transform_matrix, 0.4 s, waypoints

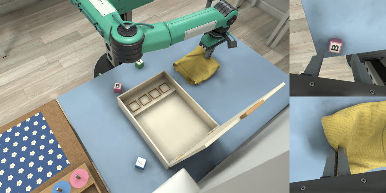R 526 120 820, 0 0 -100, 0 -100 0, 4. L 347 307 863, 0 0 -100, -31 -95 0, 52. Camera 882 -466 1474, -43 30 -85, 56 83 1
right matrix: 1.000 -0.005 -0.003 0.526 -0.005 -1.000 0.004 0.120 -0.003 -0.004 -1.000 0.820; gripper: 0.004
left matrix: 0.951 -0.308 0.005 0.347 -0.308 -0.951 0.001 0.307 0.004 -0.003 -1.000 0.863; gripper: 0.052

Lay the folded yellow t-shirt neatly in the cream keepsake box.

right matrix: 0.993 -0.117 -0.008 0.541 -0.117 -0.993 0.001 0.051 -0.008 0.000 -1.000 0.964; gripper: 0.001
left matrix: 0.951 -0.308 0.004 0.347 -0.308 -0.951 0.001 0.307 0.004 -0.003 -1.000 0.863; gripper: 0.053
